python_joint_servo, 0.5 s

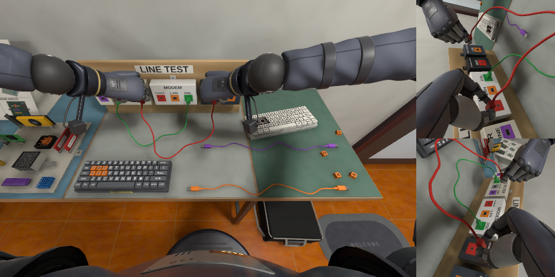R joints 113 35 -113 119 57 -36 8, 530 -20 188, 62 -6 -78, 9 100 -1, 1, tips 16 36 124, 15 59 126, 6 45 63, -10 43 56, -22 42 51. L joints -29 138 12 122 48 4 15, 528 210 189, 62 7 -78, -10 99 0, 2, tips 16 -35 124, 16 -59 127, 6 -45 63, -10 -43 56, -22 -41 52. Torso joints 635. Base. Head 0 54. Camera 123 0 535, 59 0 -81, 0 -100 0
right.servo_j([1.976, 0.614, -1.974, 2.078, 0.990, -0.637, 0.147])
right.gripper.move(0.001)
right.move_thumb(0.016, 0.036, 0.124)
right.move_index(0.015, 0.059, 0.126)
right.move_middle(0.006, 0.045, 0.063)
right.move_ring(-0.010, 0.043, 0.056)
right.move_little(-0.022, 0.042, 0.051)
left.servo_j([-0.500, 2.417, 0.206, 2.126, 0.834, 0.078, 0.255])
left.gripper.move(0.002)
left.move_thumb(0.016, -0.035, 0.124)
left.move_index(0.016, -0.059, 0.127)
left.move_middle(0.006, -0.045, 0.063)
left.move_ring(-0.010, -0.043, 0.056)
left.move_little(-0.022, -0.041, 0.052)
torso.move(0.635)
base.move(0.000, 0.000, 0.000)
head.move(0.001, 0.940)

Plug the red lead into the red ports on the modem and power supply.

right.servo_j([1.870, 0.537, -2.058, 1.882, 1.006, -0.421, -0.028])
right.gripper.move(0.000)
right.move_thumb(0.016, 0.045, 0.123)
right.move_index(0.017, 0.049, 0.123)
right.move_ring(-0.010, 0.044, 0.056)
left.servo_j([-0.816, 2.421, 0.398, 1.958, 0.789, 0.094, 0.169])
left.gripper.move(0.000)
left.move_thumb(0.017, -0.046, 0.121)
left.move_index(0.018, -0.048, 0.123)
left.move_little(-0.021, -0.040, 0.053)
torso.move(0.633)
